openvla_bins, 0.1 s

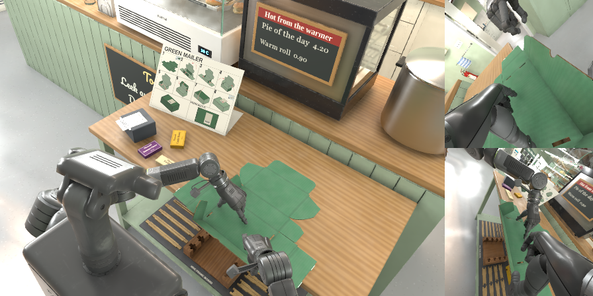R 80 339 1105, -7 62 78, -21 -77 60, 28, tips 16 17 107, 16 77 108, 7 44 74, -10 40 66, -21 39 59. L 37 236 1304, 3 63 77, -80 -45 40, 72, tips 15 12 123, 15 -105 124, 7 -44 75, -10 -40 66, -21 -39 59. Base. Camera 1896, 5 -72 -70

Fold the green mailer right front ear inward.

128 136 133 129 131 131 76 128 128 128 128 128 128 128 128 128 128 128 128 128 128 128 128 130 130 128 128 128 189 128 128 128 128 128 128 128 128 128 128 128 128 128 128 128 128 128 128
